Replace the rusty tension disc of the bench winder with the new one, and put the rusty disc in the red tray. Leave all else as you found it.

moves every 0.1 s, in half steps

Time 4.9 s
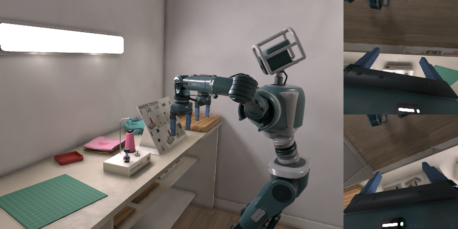C512 R546587637503600498445500416110e597550688 L515585542500600502444502417110e561527486

hold
L494500498
L482498496501498503500
L465496491504496508500
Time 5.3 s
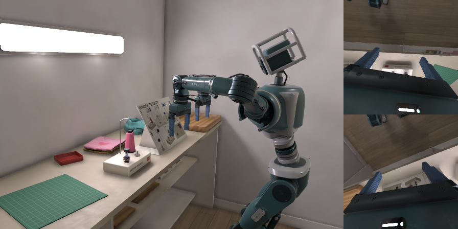C512 R546587637503600498445500416110e597550688 L512585542499600502444501417110e561527486

L445494486507494511500
L430494483507494511500
L423496478508492514500
L421496477507492515500
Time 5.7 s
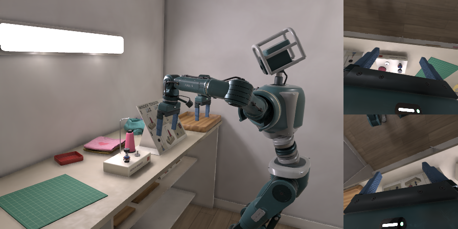C512 R546587637503600498445500416110e597550688 L497584538490599508449501414110e558530486

L423494478507492515500
L421494477507492515500
L421496477508492514500e479510510
L419494477508492514500e478506513
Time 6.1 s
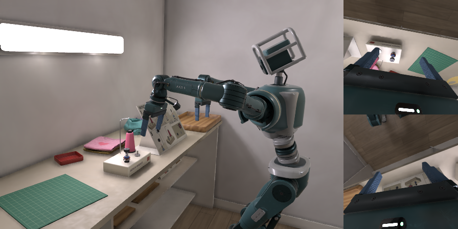C512 R546587637503600498445500416110e597550688 L479583533479597512454501411110e553534488

L421494477507492515500e477502515
L422494480507492515500
L426492481507494515500
L440492484506494513500
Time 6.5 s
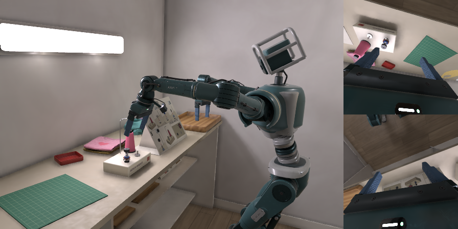C512 R546587637503600498445500416110e597550688 L463582529469594516458502409110e548533491

L459494489504496508500
L477498494502498505500
hold
hold
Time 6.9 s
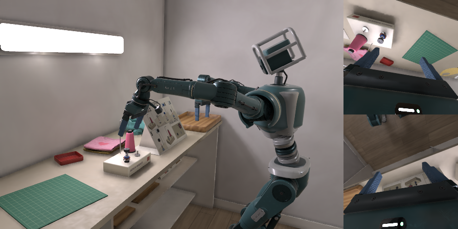C512 R546587637503600498445500416110e597550688 L459582528466592517460502409110e546533493

hold
L500498500500500500460
L500500500500500500460
L500500500500500500460
L500500500500500500460
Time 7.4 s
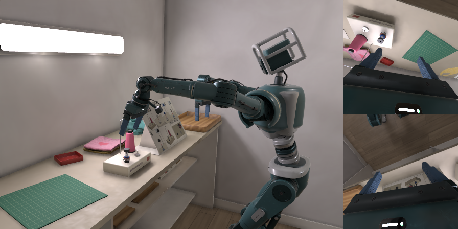C512 R546587637503600498445500416110e597550688 L459582528466592517460502409095e546533493

L500500500500500500463
hold
hold
hold
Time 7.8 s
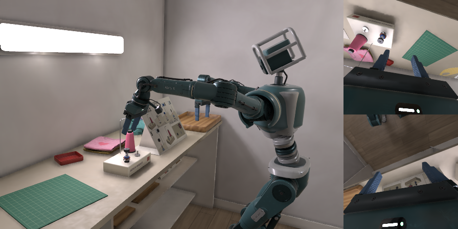C512 R546587637503600498445500416110e597550688 L459582528466592517460502409055e546533493

hold
hold
R502500507500500500460
R505498515502500501460e512484513
R509496529503502503460e521476523
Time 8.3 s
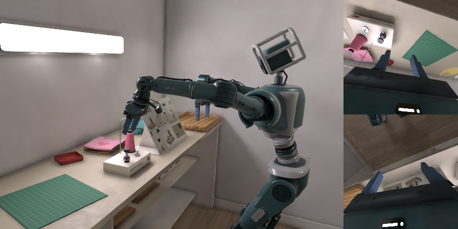C512 R547587638503600498445500416099e598549689 L459582528466592517460502409054e546533493

R512494543502504505460e529482532
R515494557502504505464
R518494568504504506500
R519496575506504507500
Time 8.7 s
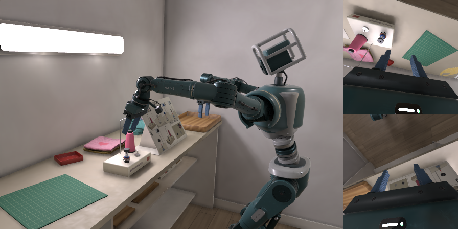C512 R550586650499600501443500418063e606547697 L459582528466592517460502409054e546533493

R519496577506504507500
R521494576506504507500
R523492577506504507500
R523492577506504507500
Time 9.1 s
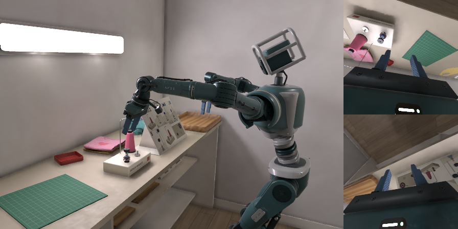C512 R555584666494600505440500420054e617547706 L459582528466592517460502409054e546533493

R523492577506504507500
R521492576506506507500
R521492576506506507500
R522492578507504505500
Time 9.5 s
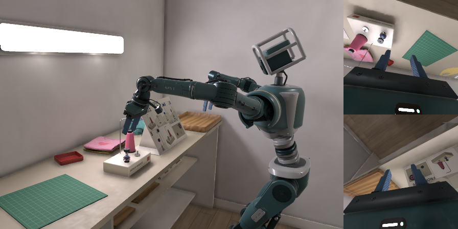C512 R559583683489599510437501422054e629547713 L459582528466592517460502409054e546533493

R522492578506504507500
R521494578506504507500
R519496575506504507500
R519496577506506507500
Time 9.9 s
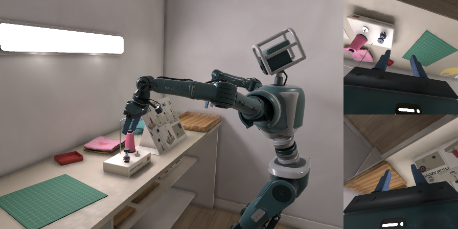C512 R564581700484598514435501424054e640549717 L459582528466592517460502409054e546533493

R521496576506506507500
R521494576506504507500
R519494575504504506500
R517494564505504504500
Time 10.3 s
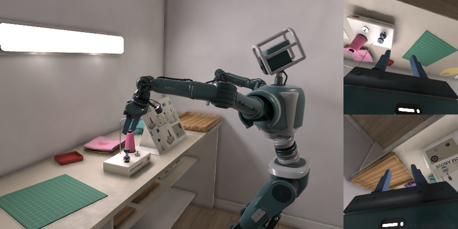C512 R568580716480596519432500426054e650550719 L459582528466592517460502409054e546533493

R514496548505502504500
R510498531503502503500 L500500500
R506500519
hold
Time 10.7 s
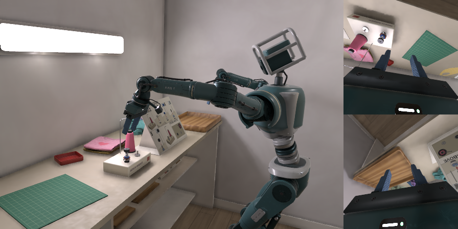C512 R571580724478595521431500427054e654551720 L459582528466592517460502409054e546533493

hold
hold
hold
B500503499
B501506498
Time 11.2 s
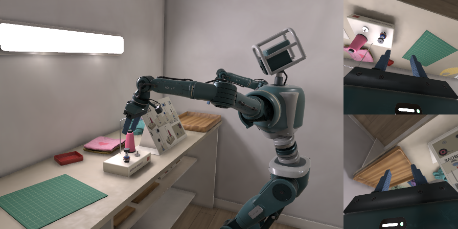C512 R571580724478595521431500427054e654551720 L459582528466592517460502409054e546533493

B501509497
B501511496
B501514495
R500500500 B502517495
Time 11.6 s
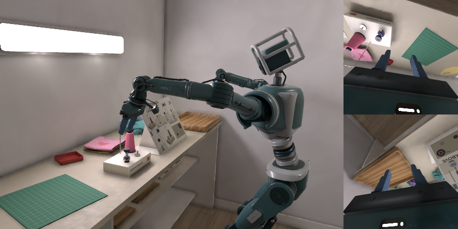C512 R569580721479595521430501428054e653551716 L455582526466592517458502409054e542533491

B502520494
B503523493
B503525492
B503527491
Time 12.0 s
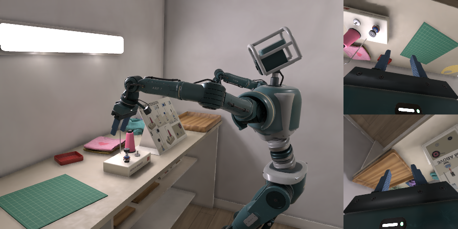C512 R566580715479595522429501430054e649551708 L447582523466592518457502410054e533533485

B503529490
B504531489
B504533489
B504534489
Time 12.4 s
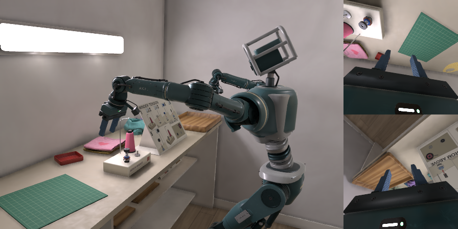C512 R562580708480595522427501432054e644551698 L438582519467592519454502411054e521533479

B504536488
B504537488
B504538487
B504539487
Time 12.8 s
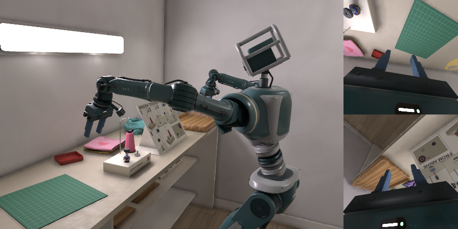C512 R555580698481595523424501435054e637551685 L423582514468592520451502413054e507533471

B505539487
B505540487
B505540487
B504540487
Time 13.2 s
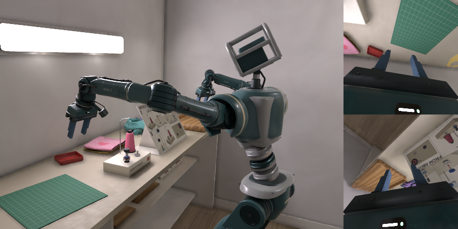C512 R548580688482595524422501438054e630551672 L409582510469592522447502415054e491533463

B504539487
B505539487
B505538487
B504537488
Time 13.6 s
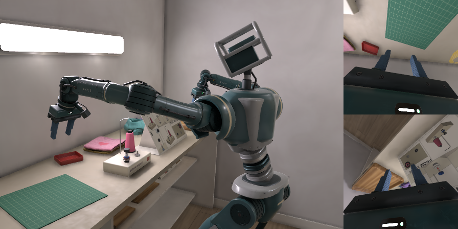C512 R540580679483595525419501441054e622551660 L395582506469592523444502417054e475533456

B504536488
B504535489
B504533489
B503531490
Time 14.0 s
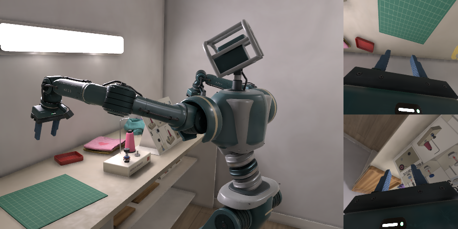C512 R533580670484595525417501444054e614551649 L382582503470592524441502419054e460533451

B503529490
B503527491
B503525492
B503522493
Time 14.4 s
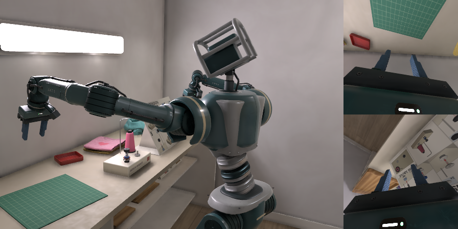C512 R528580664484595526416501446054e608551640 L372582501471592525439502421054e449533446

B502520493
B502517494
B501515495
B501512496
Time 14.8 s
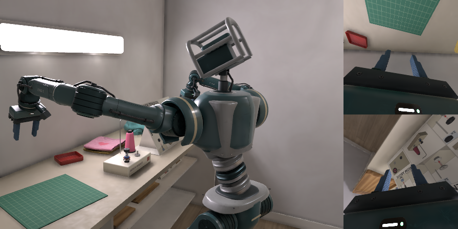C512 R524580660485595526415501447054e604551635 L365582500471592525437502422054e441533444

B501509497
B501506498
hold
hold
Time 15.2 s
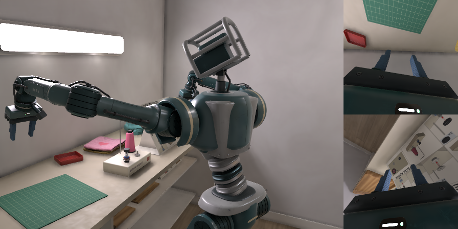C512 R523580659485595526415501448054e602551633 L363582499472592525437502422054e438533443

hold
hold
hold
L507502505498502499500
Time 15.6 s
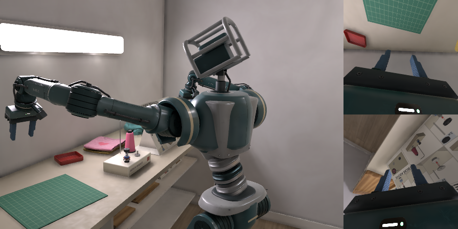C512 R523580659485595526415501448054e602551633 L363582499472592525437502422054e439533443

L519502511497504497500
L535504521495506496500
L548508531492510493500
L560510539491512490500
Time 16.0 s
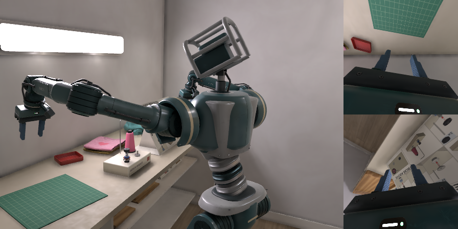C512 R523580659485595526415501448054e602551633 L372583504477595522433501426054e439532443

L567508544489512490500
L569508544488512491500
L570508543491514490500
L568510542491514490500
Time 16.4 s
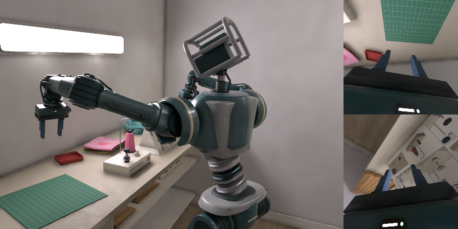C512 R523580659485595526415501448054e602551633 L387585513485597517426500433054e439527446

L568512542489514490500
L569510544489514490500
L570508543489514490500
L568508542491512490500
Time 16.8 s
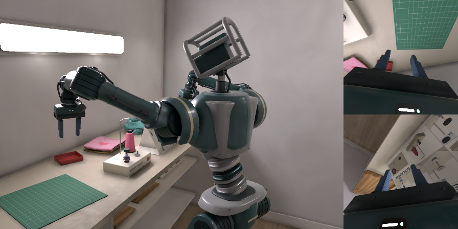C512 R523580659485595526415501448054e602551633 L402586522493599509419500441054e439522452

L565508543491512490500
L562506540491512490500
L555502535491512490500
L540502525494508493500
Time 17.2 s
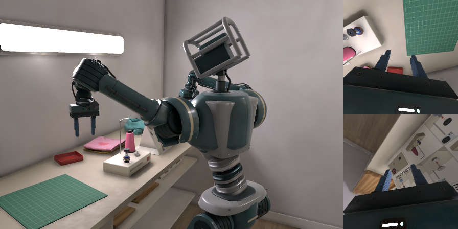C512 R523580659485595526415501448054e602551633 L413587529500600503415501447054e439516461

L524502515497504497500
L511502506
hold
L500500500
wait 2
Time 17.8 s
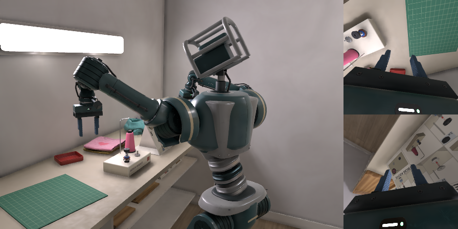C512 R523580659485595526415501448054e602551633 L416588531501600501414502449054e439515463

R508502496500502500500
R515502493500504500500
R529502489498506499500
R544504484498510499500
